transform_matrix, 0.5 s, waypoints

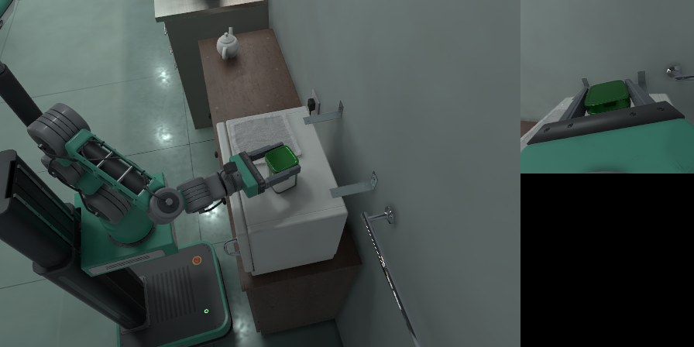R 556 -96 1240, 97 22 -9, 22 -98 0, 77. Camera 367 -656 2020, 11 56 -82, 96 -27 -5
matrix: 0.088 0.220 0.972 0.556 0.023 -0.975 0.219 -0.096 0.996 0.003 -0.091 1.240; gripper: 0.077

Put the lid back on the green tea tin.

matrix: 0.098 0.220 0.971 0.556 0.021 -0.976 0.219 -0.096 0.995 -0.001 -0.100 1.240; gripper: 0.105
